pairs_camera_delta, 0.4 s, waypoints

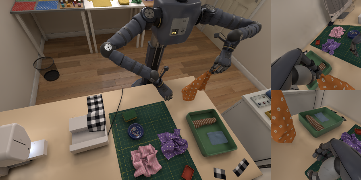R 228 24 974, 18 27 95, 69 65 -31, 34, tips 15 22 124, 21 72 126, 4 71 126, -12 72 122, -28 74 109. L 482 -124 845, -28 59 76, 20 -74 64, 0, tips 12 -44 125, 22 -49 125, 4 -53 127, -13 -47 121, -28 -49 110. Base. Camera 1677, 8 -58 -81

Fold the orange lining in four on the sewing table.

R: grip=+1 thumb thumb_x=+0 thumb_y=+0 thumb_z=+0 index index_x=+0 index_y=+0 index_z=+0 middle middle_x=+0 middle_y=+1 middle_z=+0 ring ring_x=+0 ring_y=+0 ring_z=+0 little little_x=+0 little_y=+0 little_z=+0 | L: position x=-1 y=+0 z=+0 rotation rx=-0.2 ry=+10.0 rz=+7.1 thumb thumb_x=+6 thumb_y=-30 thumb_z=-15 index index_x=-3 index_y=+17 index_z=-8 middle middle_x=+1 middle_y=+12 middle_z=-6 ring ring_x=+0 ring_y=-1 ring_z=+0 little little_x=+0 little_y=+0 little_z=+0 | base forward=+0 left=+0 turn_left=+0.0
